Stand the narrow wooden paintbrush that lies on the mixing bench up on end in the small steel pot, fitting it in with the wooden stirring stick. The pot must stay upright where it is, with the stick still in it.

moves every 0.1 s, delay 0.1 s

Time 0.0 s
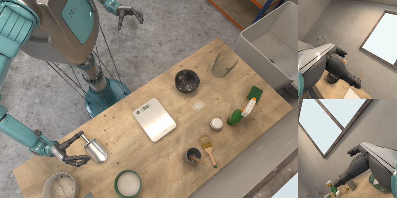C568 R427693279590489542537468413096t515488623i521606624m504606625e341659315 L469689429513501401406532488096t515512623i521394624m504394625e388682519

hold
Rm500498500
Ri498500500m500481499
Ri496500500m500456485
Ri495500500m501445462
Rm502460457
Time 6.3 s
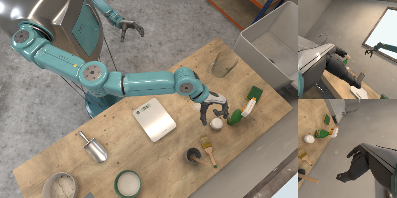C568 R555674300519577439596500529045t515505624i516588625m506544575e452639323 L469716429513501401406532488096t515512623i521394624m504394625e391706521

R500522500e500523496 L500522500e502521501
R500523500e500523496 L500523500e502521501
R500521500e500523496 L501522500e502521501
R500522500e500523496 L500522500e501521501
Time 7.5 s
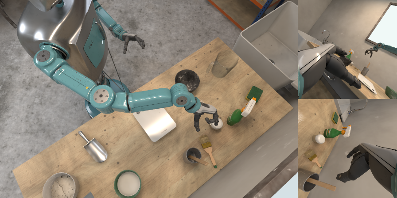C568 R555702300519577439596500529045t515505624i516588625m506544575e452668317 L469744430513501401406532488096t515512623i521394624m504394625e393732522

R500521500e501523495 L500521500e502519501
R500520500e501523495 L500520500500500501500e501519501
R500520500e502523495 L500520500e501519501
R500521499e502523495 L500521500e502519501
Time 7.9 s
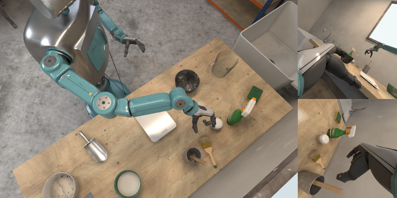C568 R555711300519577439596500529045t515505624i516588625m506544575e452678314 L469753430513502401406531488096t515512623i521394624m504394625e394740522

R500521500500500501500e502523495 L500520499e502519501
R500522500e502524495 L500521499e502520501
R501522500e501525494 L500522500e502520501
R500522500e501526493 L500522500e502520501
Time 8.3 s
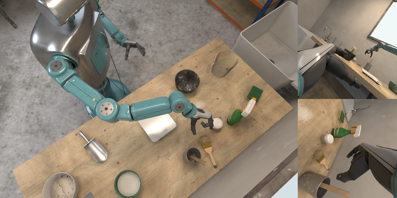C568 R555720299518577439596501529045t515505624i516588625m506544575e453688312 L469762429513501401406531488096t515512623i521394624m504394625e395748523

R500522500e501526493 L501522500e503520501
R500522500e501526493 L500521500e503519501
R500522500e501526493 L500521500e503518501
R500522500e501526493 L500521500e503518501
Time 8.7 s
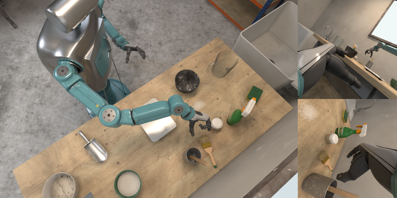C568 R555729299518577439596501529045t515505624i516588625m506544575e454699309 L469771429513501401406531488096t515512623i521394624m504394625e396756523

R500520500e502526494 L500521500e503518501
R500520500e502526494 L500521500e503518501
R500521500e502526493 L500521500e503518501
R500521500e502528493 L500521500e504518502
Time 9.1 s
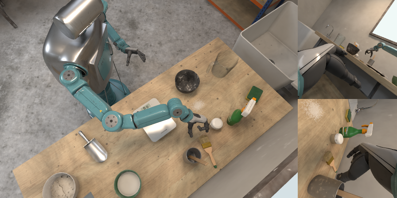C568 R555738299518577439596501529045t515505624i516588625m506544575e454710306 L469780429513501401406531488096t515512623i521394624m504394625e397764524

R500519500e502528494 L500520500e503518502
R500516500500500500500e502527494 L500517500e503517502
R500513500e502524495 L500514500e502514502
R500510500e502519497 L500511501500500499500e502510502
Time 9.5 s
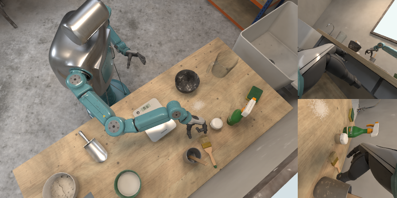C568 R555745300519577439596500530045t515505624i516588625m506544575e456722304 L469787429513501401406531488096t515512623i521394624m504394625e398771524

R499506500e501514498 L500507501e503506502
R499503499500500499500e500509499
R500501500e500505500
hold
